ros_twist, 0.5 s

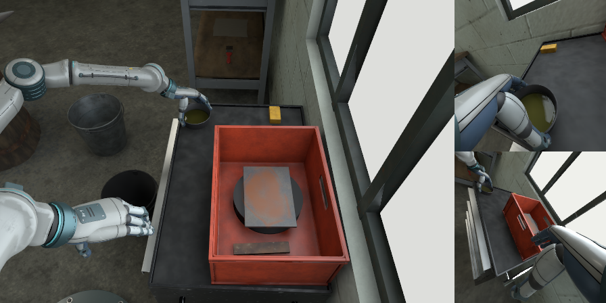R 427 -71 280, 0 0 -100, 94 33 0, 93, tips 15 -10 122, 21 103 119, 4 105 123, -13 105 119, -28 101 98. L 683 456 25, 13 -29 -95, -92 -39 -1, 93, tips 17 9 121, 22 -108 117, 4 -104 122, -13 -101 119, -28 -98 101. Camera 550 -383 844, 18 61 -77, 96 -28 0

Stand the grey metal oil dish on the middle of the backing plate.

right_twist: {linear: {x: 0.000, y: 0.000, z: 0.000}, angular: {x: 0.00, y: 0.00, z: 0.00}}
right_gripper: {position: 0.093}
right_thumb: {thumb_x: 0.000, thumb_y: 0.000, thumb_z: 0.000}
right_index: {index_x: 0.000, index_y: 0.000, index_z: 0.000}
right_middle: {middle_x: 0.000, middle_y: 0.000, middle_z: 0.000}
right_ring: {ring_x: 0.000, ring_y: 0.000, ring_z: 0.000}
right_little: {little_x: 0.000, little_y: 0.000, little_z: 0.000}
left_twist: {linear: {x: 0.000, y: 0.001, z: 0.020}, angular: {x: 0.00, y: 0.00, z: 0.00}}
left_gripper: {position: 0.085}
left_thumb: {thumb_x: -0.003, thumb_y: 0.000, thumb_z: 0.001}
left_index: {index_x: 0.000, index_y: 0.003, index_z: 0.001}
left_middle: {middle_x: 0.000, middle_y: 0.000, middle_z: 0.000}
left_ring: {ring_x: 0.000, ring_y: 0.000, ring_z: 0.000}
left_little: {little_x: 0.000, little_y: 0.000, little_z: 0.000}
